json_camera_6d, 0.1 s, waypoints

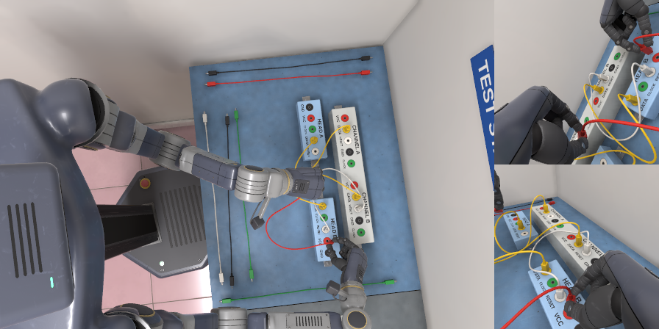R 239 223 1086, -40 -31 86, 69 -72 6, 0, tips 16 37 124, 16 59 125, 6 45 63, -10 43 56, -22 42 51. L 164 42 1021, 25 -21 95, -94 -27 19, 0, tips 15 -36 124, 16 -58 125, 7 -45 63, -10 -43 56, -22 -42 51. Base. Camera 2012, 0 -11 -99
{"right": {"position": [0.239, 0.223, 1.086], "rotation": [-0.602, -0.623, -0.499, 0.692, -0.719, 0.063], "gripper": 0.000, "thumb": [0.016, 0.037, 0.124], "index": [0.016, 0.059, 0.125], "middle": [0.006, 0.045, 0.063], "ring": [-0.010, 0.043, 0.056], "little": [-0.022, 0.042, 0.051]}, "left": {"position": [0.164, 0.042, 1.021], "rotation": [-0.214, 0.940, 0.265, -0.945, -0.268, 0.188], "gripper": 0.000, "thumb": [0.015, -0.036, 0.124], "index": [0.016, -0.058, 0.125], "middle": [0.007, -0.045, 0.063], "ring": [-0.010, -0.043, 0.056], "little": [-0.022, -0.042, 0.051]}, "base": [0.000, 0.000, 0.000]}

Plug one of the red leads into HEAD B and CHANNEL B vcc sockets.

{"right": {"position": [0.239, 0.223, 1.094], "rotation": [-0.600, -0.616, -0.511, 0.688, -0.723, 0.064], "gripper": 0.000, "thumb": [0.018, 0.050, 0.120], "index": [0.018, 0.046, 0.120], "middle": [0.006, 0.045, 0.063], "ring": [-0.010, 0.042, 0.057], "little": [-0.021, 0.041, 0.052]}, "left": {"position": [0.169, 0.049, 1.024], "rotation": [-0.237, 0.942, 0.237, -0.938, -0.286, 0.198], "gripper": 0.001, "thumb": [0.017, -0.049, 0.120], "index": [0.018, -0.044, 0.121], "middle": [0.007, -0.045, 0.063], "ring": [-0.010, -0.041, 0.057], "little": [-0.021, -0.041, 0.052]}, "base": [0.000, 0.000, 0.000]}
